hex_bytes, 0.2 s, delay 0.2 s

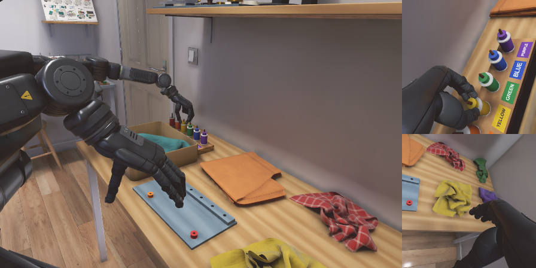R -91 288 406, 0 100 0, 99 0 13, 96, tips 15 -12 123, 21 106 124, 4 106 125, -13 107 122, -28 104 102. L -70 467 1294, 0 100 0, -100 0 2, 16, tips 15 -30 124, 24 -60 126, 7 -62 125, -10 -42 59, -22 -40 54. Base. Camera 559, 1 38 92, 100 -3 0

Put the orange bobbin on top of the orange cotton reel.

8008008008008008000008008008008008008008008008008008008008008008007FC80576F8008008009D87FF8298008007AE7F38007C18008008218247FB800817800800800
